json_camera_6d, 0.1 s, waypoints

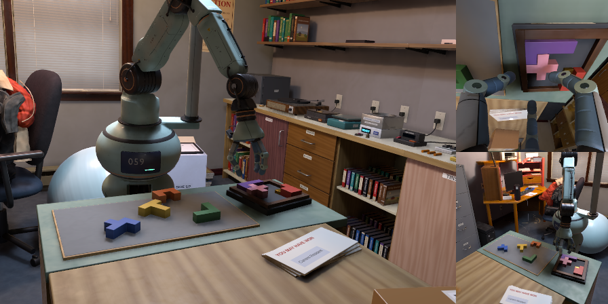R 74 54 1195, 12 99 7, 98 -13 12, 63, tips 0 -39 147, 34 20 147, -34 20 146. Base. Camera 438, 6 -97 -24
{"arm": {"position": [0.074, 0.054, 1.195], "rotation": [-0.127, -0.056, 0.990, 0.984, -0.131, 0.119], "gripper": 0.063, "thumb": [0.000, -0.039, 0.147], "index": [0.034, 0.020, 0.147], "middle": [-0.034, 0.020, 0.146]}, "base": [0.000, 0.000, 0.000]}

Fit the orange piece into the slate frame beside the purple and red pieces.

{"arm": {"position": [0.021, 0.052, 1.188], "rotation": [-0.126, -0.051, 0.991, 0.985, -0.127, 0.119], "gripper": 0.064, "thumb": [0.000, -0.040, 0.146], "index": [0.035, 0.020, 0.146], "middle": [-0.034, 0.020, 0.146]}, "base": [0.000, 0.000, 0.000]}
